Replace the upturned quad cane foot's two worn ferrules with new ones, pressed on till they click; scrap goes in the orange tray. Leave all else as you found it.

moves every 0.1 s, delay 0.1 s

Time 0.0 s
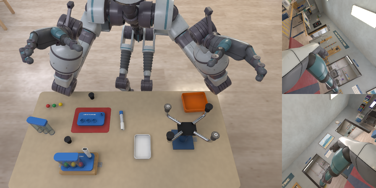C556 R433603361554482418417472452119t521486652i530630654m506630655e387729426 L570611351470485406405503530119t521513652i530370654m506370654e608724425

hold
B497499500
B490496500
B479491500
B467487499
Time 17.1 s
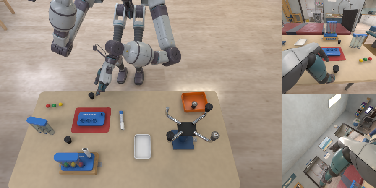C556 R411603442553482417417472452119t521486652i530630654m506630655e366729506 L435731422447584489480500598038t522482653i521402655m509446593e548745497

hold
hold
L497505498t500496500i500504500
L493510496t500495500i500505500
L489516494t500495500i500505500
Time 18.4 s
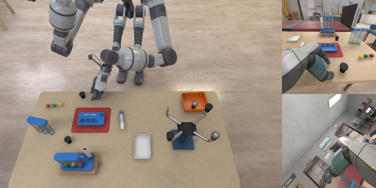C556 R411603442553482417417472452119t521486652i530630654m506630655e366729507 L426744418447584489480500598018t522471653i523419655m509446593e542750499

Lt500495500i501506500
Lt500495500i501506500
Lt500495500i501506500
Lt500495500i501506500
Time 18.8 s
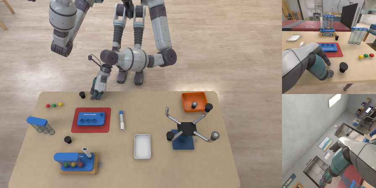C556 R411603442553482417417472452119t521486652i530630654m506630655e366729507 L426745418447584489480500598009t522465653i524426655m509446593e542750499

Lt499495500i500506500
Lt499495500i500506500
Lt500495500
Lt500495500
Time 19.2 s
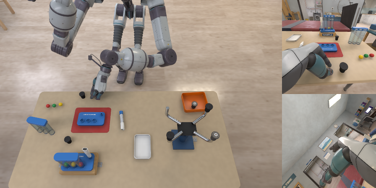C556 R411603442553482417417472452119t521486652i530630654m506630655e366729507 L426745418447584489480500598000t521458653i525434656m509446593e542750499

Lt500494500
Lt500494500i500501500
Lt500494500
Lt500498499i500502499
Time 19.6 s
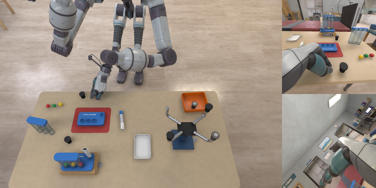C556 R411603442553482417417472452119t521486652i530630654m506630655e366729507 L426745418447584489480500598000t521453654i525435655m509446593e542750499

L500496500t500502499i500499500
L500488500t500514501i498487502
L500480500t500525501i497473501
L500477500t500526500i497471499
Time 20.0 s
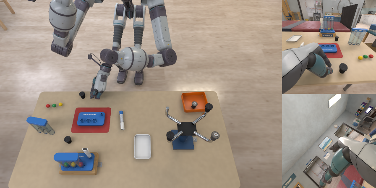C556 R411603442553482417417472452119t521486652i530630654m506630655e366729507 L426742418447584489480500598004t521460654i524426657m509446593e542750498

L498475501
L494472503e492486487
L491474507
L490483512
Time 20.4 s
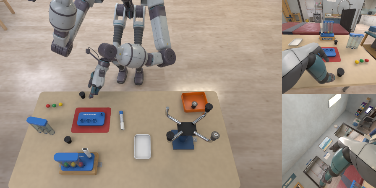C556 R411603442553482417417472452119t521486652i530630654m506630655e366730506 L424731419447584489480500598037t521482653i521402655m509446593e539744493

L492495512
L495504509
L498507504
hold
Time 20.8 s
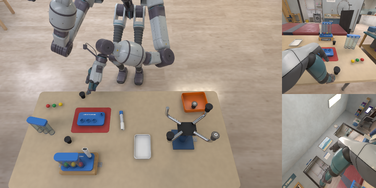C556 R411603442553482417417472452119t521486652i530630654m506630655e366729506 L422730423447584489479500598038t521482653i521402655m509446593e537745493

hold
hold
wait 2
L496506498t500495500i500504500
L492511497t500494500i500505500
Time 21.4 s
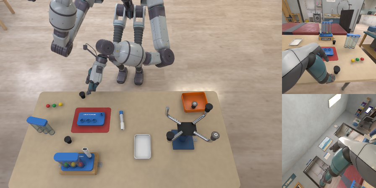C556 R411603442553482417417472452119t521486652i530630654m506630655e366729506 L422731423447584489480500598038t521482653i521402655m509446593e537745493

L488517496t500494500i500505500
L486519495t500496500i500506500
L486521496t500496500i501506500
L487520496t500496500i501506500e493505503
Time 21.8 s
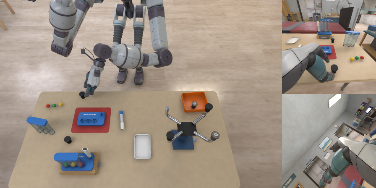C556 R411603442553482417417472452119t521486652i530630654m506630655e366729506 L417737421447584489480500598027t521475653i522409655m509446593e534747494

L489518497t501496500i501506500
L490515498t500495500i500506500
L493511499t500495500i500506500
L496507499t500495500i501506500
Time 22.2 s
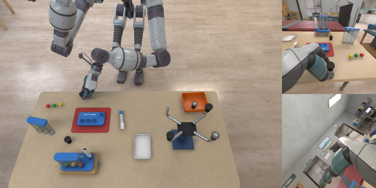C556 R411603442553482417417472452119t521486652i530630654m506630655e366729507 L412745420447584489480500598017t521469653i523417655m509446593e530750496

Lt500495500i501506500
L499501500t500495500i501506500
Lt500495500i501506500
Lt500497499i500503499
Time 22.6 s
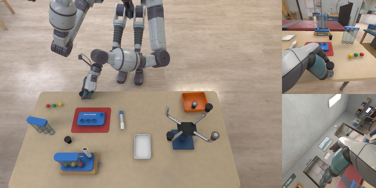C556 R411603442553482417417472452119t521486652i530630654m506630655e366729507 L411745420447584489480500598011t521465654i524422656m509446593e530750496

Lt501494498i501506498m500500498
Lt501491497i501509497m500501496
hold
Lt501490498i501510497m500500496
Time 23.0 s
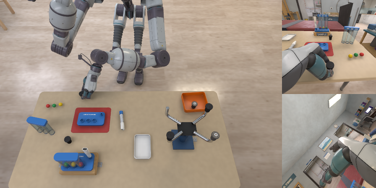C556 R411603442553482417417472452119t521486652i530630654m506630655e366729507 L411745420447584489480500598008t521464653i524424655m509446590e530750496

Lm500500496
Lm500500496
Lm500500496
hold
